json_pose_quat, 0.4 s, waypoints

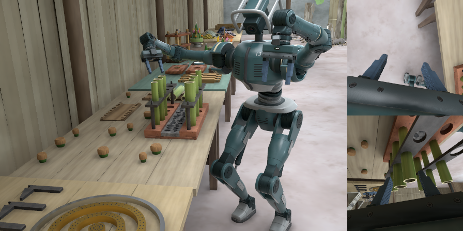R 404 -393 1009, 30 59 -75, -91 42 -4, 58. L 585 378 1075, 18 -1 -98, 3 -100 2, 77. Base. Camera 1745 952 1350, -70 -65 -30, -67 74 -5
{"right": {"position": [0.404, -0.393, 1.009], "rotation": [0.306, -0.512, 0.784, 0.174], "gripper": 0.058}, "left": {"position": [0.585, 0.378, 1.075], "rotation": [0.009, 0.996, 0.014, 0.088], "gripper": 0.077}, "base": [0.000, 0.000, 0.000]}

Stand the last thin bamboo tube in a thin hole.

{"right": {"position": [0.404, -0.408, 1.014], "rotation": [0.204, -0.545, 0.806, 0.110]}, "left": {"position": [0.585, 0.379, 1.075]}}
